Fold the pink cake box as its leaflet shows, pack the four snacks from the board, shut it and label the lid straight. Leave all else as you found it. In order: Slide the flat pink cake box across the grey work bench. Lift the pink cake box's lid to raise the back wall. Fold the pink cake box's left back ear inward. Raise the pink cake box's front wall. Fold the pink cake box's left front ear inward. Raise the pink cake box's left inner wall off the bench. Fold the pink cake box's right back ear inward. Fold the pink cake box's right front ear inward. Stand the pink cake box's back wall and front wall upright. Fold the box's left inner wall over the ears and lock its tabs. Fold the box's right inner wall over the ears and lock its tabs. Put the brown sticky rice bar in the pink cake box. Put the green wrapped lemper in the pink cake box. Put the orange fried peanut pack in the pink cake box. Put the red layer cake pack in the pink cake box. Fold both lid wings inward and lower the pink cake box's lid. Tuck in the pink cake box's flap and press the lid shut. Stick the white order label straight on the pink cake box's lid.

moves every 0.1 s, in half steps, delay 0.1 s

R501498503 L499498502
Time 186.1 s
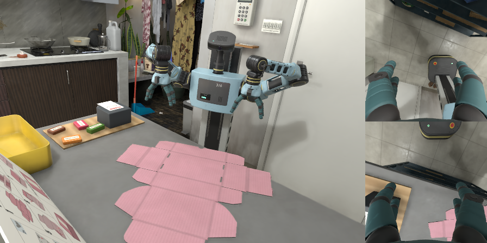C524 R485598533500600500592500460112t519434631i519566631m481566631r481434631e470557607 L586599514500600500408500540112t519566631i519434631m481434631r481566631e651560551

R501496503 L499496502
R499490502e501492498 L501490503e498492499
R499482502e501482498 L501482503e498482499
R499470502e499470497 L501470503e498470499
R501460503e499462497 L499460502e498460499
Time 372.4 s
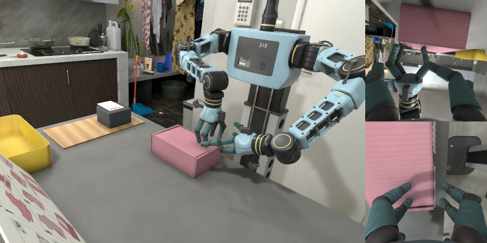C524 R537606455503600504572495569055t518464631i519536631m481536631r481463631e511541525 L541594433432528568432511427074t518506629i519416622m481409615r481584622e633531424

L498498504
hold
Rr500503501 L498498504
Rt500499500 L498498504
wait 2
Rr500503500
R500490504 L505490504t501517501i500529509m500537515r500470509
R504466506e496476498 L512476508i500530509m500537515
R496448514e486470507 L520456514t500514501m500532512e529470498
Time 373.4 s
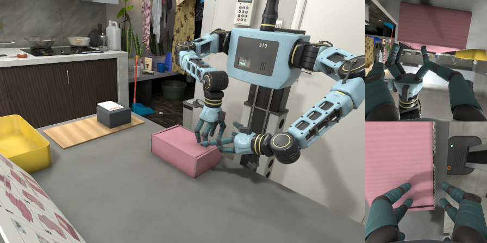C524 R537605455503600504572495569056t518464631i519536631m481536631r481464631e511541525 L541594433432528568432511427073t518510630i519421624m481414619r481579625e633531424

R478442532r500499500 L531436519i500516502m500520504r500484502e537450502
R456448552 L534428522i500514500m500516501r500487500e542446504
R432454570 L530436521i500513500m500513500r500487500e537454506
R421456580 L520454514i500512500m500512500r500488500e524472505
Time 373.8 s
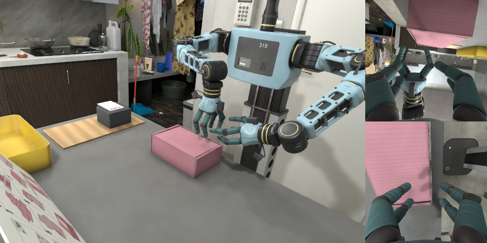C524 R534597459503600504572495569056t518464631i519536631m481536631r481465631e506536529 L546585435432528567433511427058t518523631i519449631m481450631r481551631e640524424

R415456584r500499500 L509476509502502501500i500513500m500512500r500488500e505486503
R422458578 L505490504i500513500m500512500r500488500
R433464568 Li500512500m500512500r500488500
R453472549 Li500512500m500512500r500488500
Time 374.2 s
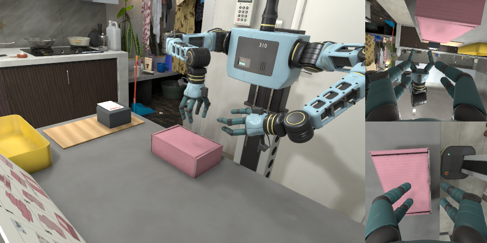C524 R520589472504600503572495569056t518464631i519536631m481536631r481465631e495533543 L548579437432527568432512427043t518524631i519464631m481464631r481537631e643520425

R474484528 L501498503t500497500i500503500m500503500r500497500
Lt500490497i500514497m500514497r500486497
Lt500498499i500504499m500504499r500496499
Lt500493498i500516496m500516496r500484496
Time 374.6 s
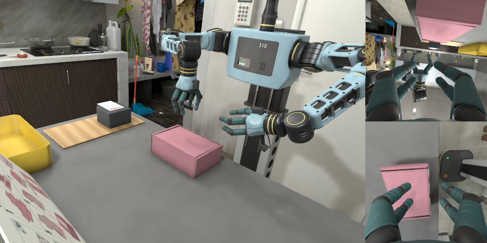C524 R514586478504600504572495569056t518464631i519536631m481536631r481464631e491531550 L548579437432527568432512428030t518520630i519474631m481474631r481527631e643520425

Lt500506502i500498501m500498501r500501501
hold
Lm500494502
R502500505
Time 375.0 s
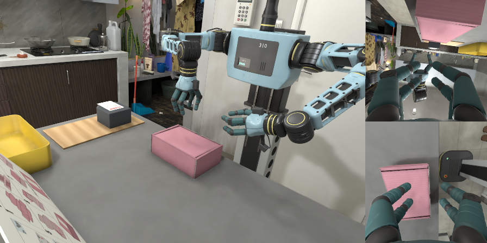C524 R514586478504600504572495569056t518464631i519536631m481536631r481464631e491531550 L548579437432527568432512428025t518521631i519480630m481480630r481520630e643520425

hold
hold
hold
B501500500
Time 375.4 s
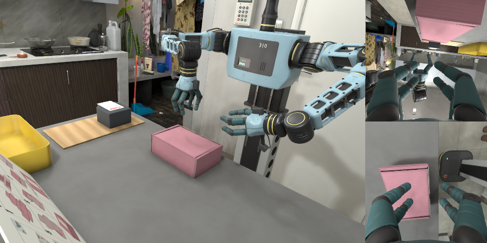C524 R514586478504600504572495569056t518464631i519536631m481536631r481464631e491531550 L548579437432527568432512428030t518523631i519477631m481477631r481523631e643520425

B508498503
B520495508
B532492513
B539490516
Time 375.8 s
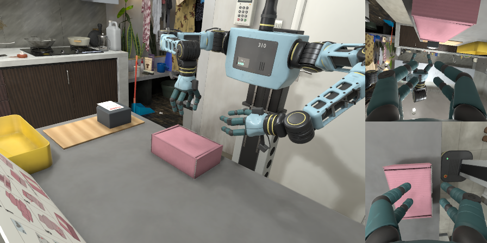C524 R512585475503600504571495570056t518464631i519536631m481536631r481464631e488531547 L546578434431527567433511427030t518523631i519477631m481477631r481523631e641520423

B539490516
B532492513
B519495508
R511492510
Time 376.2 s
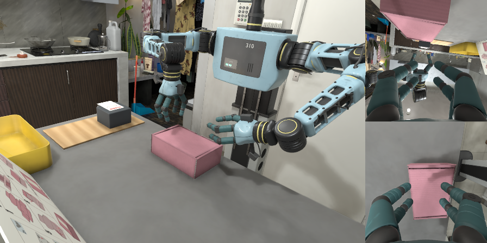C524 R499587462504600505568494573056t518464631i519536631m481536631r481464631e474531534 L535580422428527564436512424030t518523631i519477631m481477631r481523631e633520417

hold
hold
hold
hold
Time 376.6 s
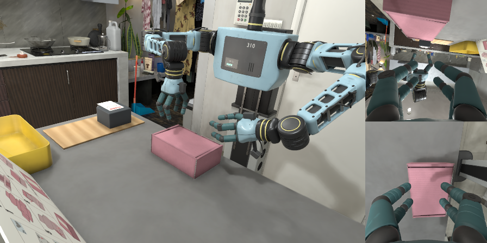C524 R501585463503600504568495573056t518464631i519536631m481536631r481464631e473531532 L538578424428527564436511424030t518523631i519477631m481477631r481523631e633520417

hold
hold
hold
hold
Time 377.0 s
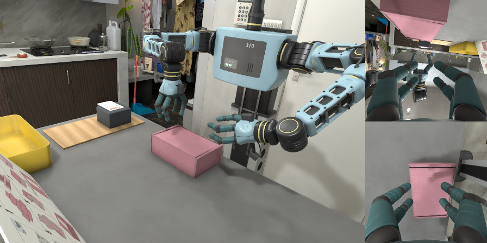C524 R500586462503600504568495573056t518464631i519536631m481536631r481464631e473531532 L536579423428527564436512424030t518523631i519477631m481477631r481523631e632520416

hold
hold
R473500510489508506500t500511500i500489500m500489500r500511500 L498500510503482499500t500495500i500509500m500504500r500496500
R442498519475516510500t500512500i500488500m500488500r500512500 L495502520507462499500
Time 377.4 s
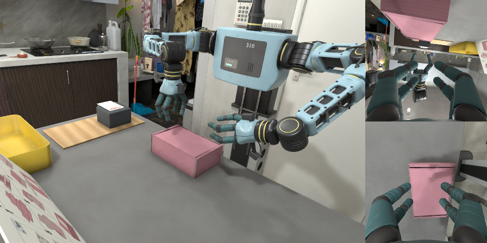C524 R500586462503600504568495573056t518464631i519536631m481536631r481465631e473531532 L536579423428527564437512424030t518523631i519477631m481477631r481523631e632520416

R402498534459526516500t500512500i500488500m500488500r500512500 L490502531510440498500t500495500i500504500m500504500r500496500
R379498543451532519500t500503499i500495499m500494499r500506499 L487504538513430495500t500495500i500504500m500504500r500496500
R376500548452530522500t500511497i500483495m500483495r500517495 L487504538514430489500t500496500m500504500r500496500
R386500546457526522500t500503500i500495499m500494499r500506499 L487504533517436483500m500504500r500496500
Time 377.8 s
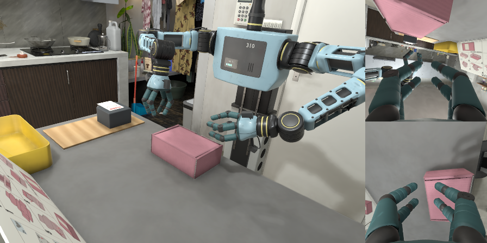C524 R483586466493598481578517560031t518476631i519524631m481523631r481477631e467532548 L534580427411525538466518408016t518516631i519484631m481482631r481518631e644523419

R405502542464520521500t500499501i500501501m500501501r500500501 L489504528518446480500t500498499m500502499r500498499
R426502536473516516500t500498502i500505502m500505502 L493506525516460479500t500494497i500508497m500508497r500492497
R444502531481510513500 L496506522515472478500t500499500i500501500m500501500r500499500
R453502529485508513500 L499504517512476479500t500497499i500505498m500505499r500495499e517564517
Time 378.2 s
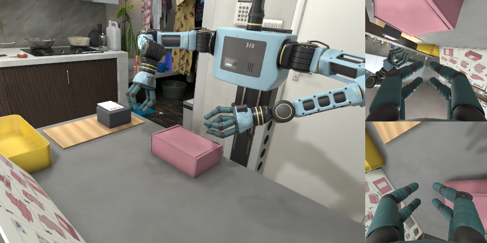C524 R467586473479591463581537545026t518478631i519520630m481520631r481480631e465534567 L531581431406533512498529404007t518512630i519489630m481487629r481513629e653532423

R459502527485506513500r500499500e505496546 L497500512513478482500t500494498i500509496m500510497r500491497e506552511
R459502527486506511500 L495500511512476484500t500502501i500497501m500498501r500501501e496540505
R450502536482506514500 L491498514517474477500m500496502r500504502
R425504556476508522500 L484500521525468461500
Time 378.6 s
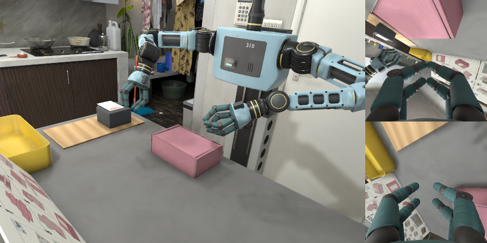C524 R459586477471585456580547538026t518479631i519521631m481521631r481479631e467534576 L531582433410544503514536408003t518510630i519492629m481491629r481509629e655541425

R405508579472508531500 L480500528535466444500
R395510597470506535500 L478502532539470430500i500498501
R398510609473500538500 L478502534543478423500
R406510615478496538500 L478502532544488419500e352492466
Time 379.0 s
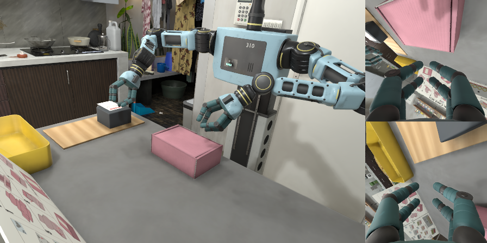C524 R442588490456571445571565526026t518479631i519521631m481521631r481479631e472534593 L528583437429570499544544422011t518514631i519487631m481487631r481514631e644545421

R416508622481490540500 L479502530544498421500
R428508630487486538500 L484500525539502430500
R439508635492480536500 L489500519530504446500
R454508642498476532500 L495498511517502468500
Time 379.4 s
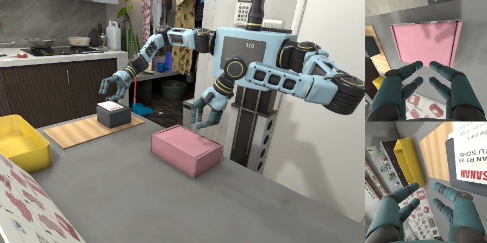C524 R427589511445553435553582522026t518479631i519521631m481521631r481479631e483531610 L525584442466592519565537434012t518514631i519486631m481487631r481514631e620544416

R467510646503472528500
R483512649510468522500
R495514648514464518500 L504500500500500500500
R501516644516464512500e553494529
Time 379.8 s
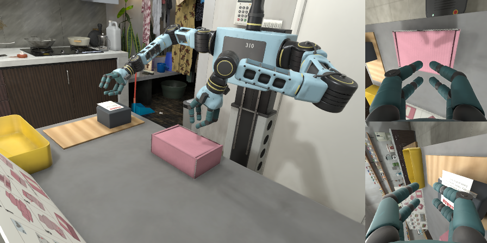C524 R421590536449546427535589531026t518479631i519521631m481521631r481479631e497529622 L524584444475594524568534435012t518514631i519486631m481487631r481514631e613543416

R504522623515468509500e530494516
R502538576511478505500
R501544531507488503500
R500532504
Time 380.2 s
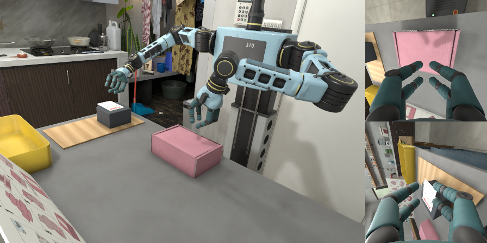C524 R422596555459549423524587543026t518479631i519521631m481521631r481479631e504529626 L524584444475594524568534435012t518514631i519486631m481487631r481514631e612543416

R501514498
hold
R503498499
hold
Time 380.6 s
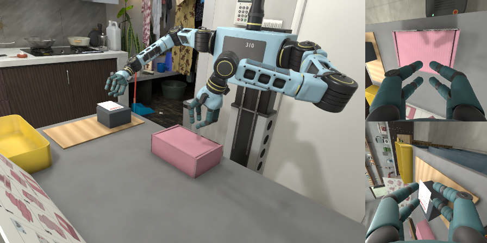C524 R421599555460550423523587544026t518479631i519521631m481521631r481479631e502531625 L524584443475594524568534435012t518514631i519486631m481487631r481514631e613543416

hold
hold
R504498497 L505500498
hold
R505496498
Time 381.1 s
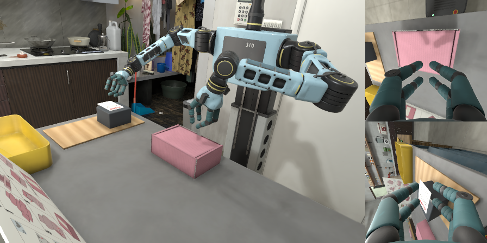C524 R421599555460550423523587544026t518479631i519521631m481521631r481479631e502531625 L524584443475594524568534435012t518514631i519486631m481487631r481514631e613543416

hold
hold
hold
R502506496494500504500 L503498499
R502514492485500508500
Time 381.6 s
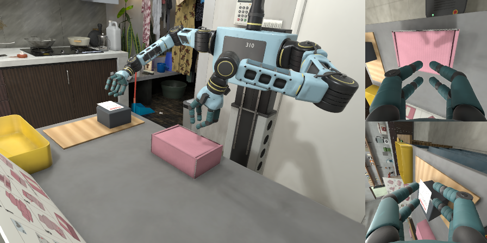C524 R421599555460550423523587544026t518479631i519521631m481521631r481479631e502531625 L525584443475594524568534435012t518514631i519486631m481487631r481514631e613543416

R500524485476502513500
R502530481471502515500
R501528478474502514500
R504520478480498510500e483532485
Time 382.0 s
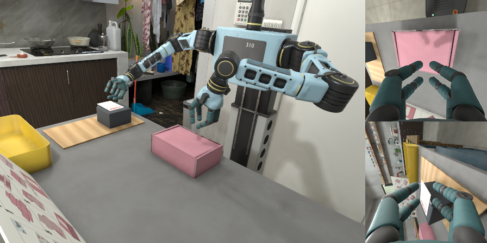C524 R421603552456536417517593532026t518479631i519521631m481521631r481479631e504540625 L525584443475594524568534435012t518514631i519486631m481487631r481514631e613543416

R501514478485498508500e444472474
R494514480491502505500e426450465
R486514478
R483510474
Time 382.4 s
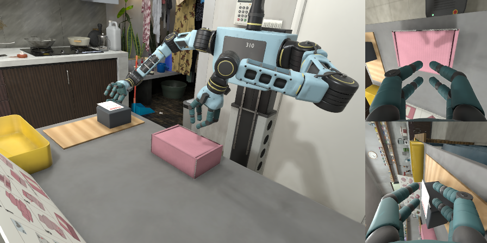C524 R420606548455526415513596523026t518479631i519521631m481521631r481479631e497540621 L525584443475594524568534435012t518514631i519486631m481487631r481514631e613543416

R486506474499502502500
R494504480
hold
hold
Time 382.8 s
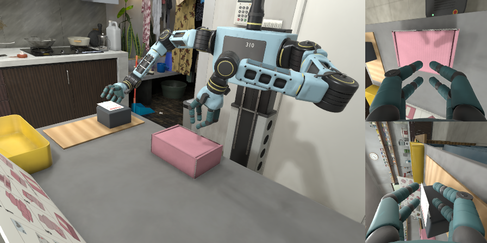C524 R418608544454526415512597523026t518479631i519521631m481521631r481479631e489537615 L524584443475594524568534435012t518514631i519486631m481487631r481514631e613543416

hold
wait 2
Rt500506500i500496501m500496501r500505500
Rm500496501
Rt500506500i500496500m500495500r500505500
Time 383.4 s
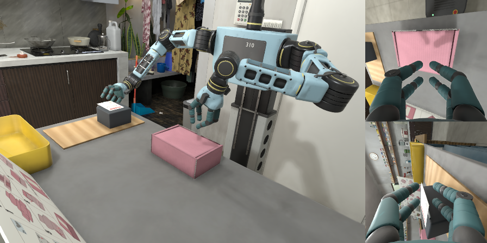C524 R418608544454526415512597523024t518480631i519520631m481520631r481480631e489536615 L525584443475594524568534435012t518514631i519486631m481487631r481514631e613543416

Rt500506500i500494500m500494500r500505500
Rt500506500i500494500m500494500r500505500
Rt500506500i500495500m500494500r500505500
Rt500506500i500494500m500494500r500505500
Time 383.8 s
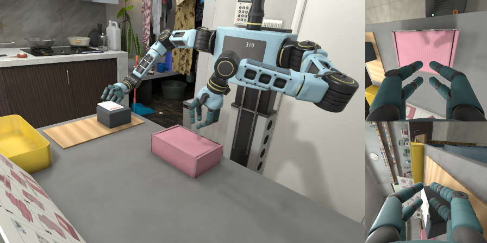C524 R418608544454526415512597523010t518489632i519514631m481514632r481486631e489536615 L525584443475594524568534435012t518514631i519486631m481487631r481514631e613543416

Rt500506500i500494500m500494500r500505500
Ri500494500m500494500r500505500
Ri500494500r500505500
Rt500504498i500495498m500496498r500504498
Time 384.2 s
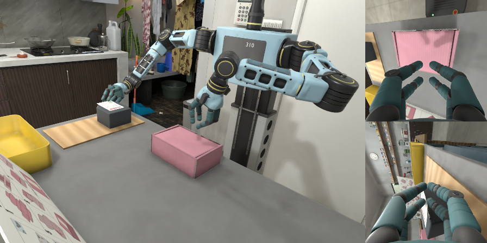C524 R418608544454526415512597523000t518495632i519509632m481507632r481491631e489536615 L525584443475594524568534435012t518514631i519486631m481487631r481514631e613543416

Rt500505497i500494497m500494497r500505497
Rt500506498i500493497m500493497r500506498
Rr500506498
R502494501
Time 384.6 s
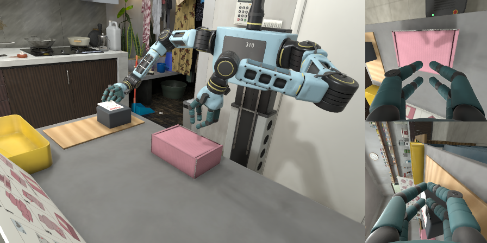C524 R418608544454526415512597523000t518496631i519508632m481506631r481492631e489536615 L525584443475594524568534435012t518514631i519486631m481487631r481514631e613543416

R501484503t500505498i500493497
R498472504i500493497
R497462505t500504498i500494497
R497448505500498500500
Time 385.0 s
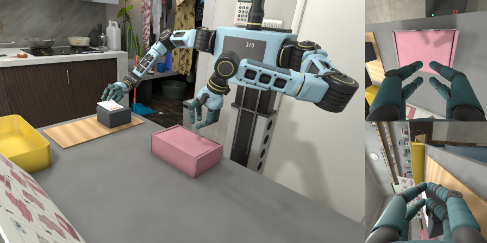C524 R418606544454526415512597523000t518496632i519508632m481506631r481493631e490536616 L525584443475594524568534435012t518514631i519486631m481487631r481514631e613543416

R502428501500494500500
R517418483500488500500t500503498
R543434451500476500500i500494497
R567458423499464502500
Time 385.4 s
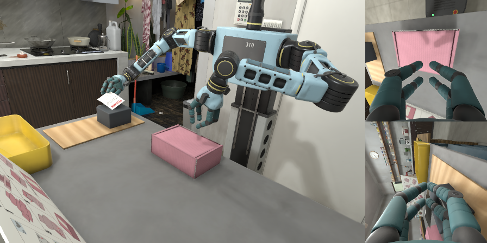C524 R418595544457526414512596523000t518496631i519508632m481506631r481493631e495534620 L524584443475594524568534435012t518514631i519486631m481487631r481514631e613543416

R581476408499456502500
R582482404499452502500
R584482405498452499500t500503498i500495497
R584484405498452499500i500495498
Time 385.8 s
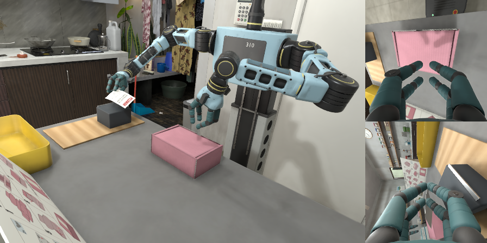C524 R430589529477526406506597526000t518496631i519508631m481506631r481493631e493531619 L525584443475594524568534435012t518514631i519486631m481487631r481514631e613543416

R584484405498452499500
R584486405497452501500t500502499i500496498
R584488405496452500500
R584490405496452500500
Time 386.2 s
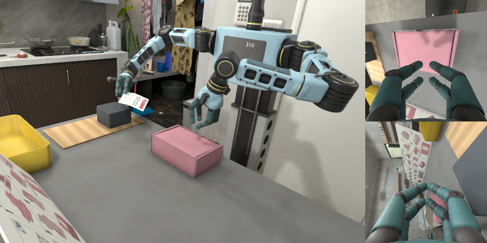C524 R445587513504525403499597525000t518496631i519508631m481506631r481493631e486531613 L525584443475594524568534435012t518514631i519486631m481487631r481514631e613543416

R584494405494452499500
R582496404491452500500
R582498404489452499500
R585500403489452499500
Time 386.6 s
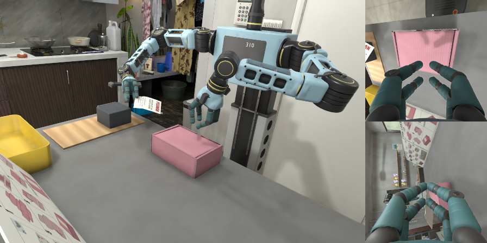C524 R459586496532522408492598520000t518496631i519508631m481506631r481493631e477534602 L525584443475594524568534435012t518514631i519486631m481487631r481514631e613543416

R585502403489454499500
R585504403487454499500
R583506402485454500500e470534371
R583508402483454499500e479534360
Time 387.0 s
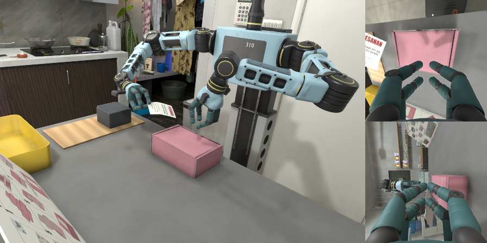C524 R474586479557515419488599511000t518496631i519508631m481506631r481493631e469539585 L525584443475594524568534435012t518514631i519486631m481487631r481514631e613543416

R586510401483454499500e493536351
R585508403486454498500t500502499r500505498
R581508408487458499500
R569510424489464499500m500495498
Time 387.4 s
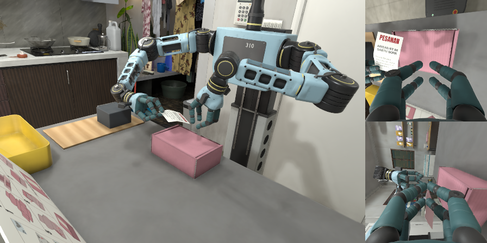C524 R489588463578507438489599498000t518496631i519508631m481506631r481493631e467545560 L525584443475594524568534435012t518514631i519486631m481487631r481514631e613543416

R547522451491476500500
R524526476t500502499
hold
R504508502500500500500
